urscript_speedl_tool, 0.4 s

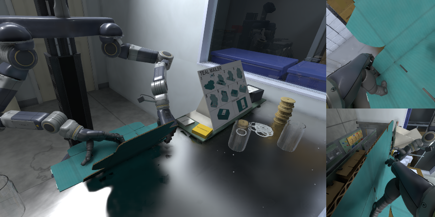R -204 522 525, 55 58 -60, 76 -5 65, 96, tips 13 -37 105, 21 130 107, 4 130 108, -13 131 105, -31 125 83. L 19 515 638, -11 99 -6, -49 0 87, 30, tips 16 -15 113, 16 -77 107, 6 -44 74, -10 -40 66, -21 -39 60. Base. Camera 1275, 2 49 87, 100 -5 0

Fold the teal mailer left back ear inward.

speedl(in_tool([0.000, 0.000, 0.000, 0.00, 0.00, 0.00]), a=5) # right
rq_move(0) # right
set_thumb([0.000, 0.000, 0.000]) # right
set_index([0.000, 0.000, 0.000]) # right
set_middle([0.000, 0.000, 0.000]) # right
set_ring([0.000, 0.000, 0.000]) # right
set_little([0.000, 0.000, 0.000]) # right
speedl(in_tool([0.075, 0.089, -0.027, 0.08, 0.25, -0.41]), a=5) # left
rq_move(174) # left
set_thumb([-0.001, 0.009, -0.023]) # left
set_index([-0.001, -0.016, 0.002]) # left
set_middle([0.000, -0.001, 0.001]) # left
set_ring([0.000, 0.000, 0.002]) # left
set_little([0.000, 0.000, 0.002]) # left
set_base([0.000, 0.000, 0.000])
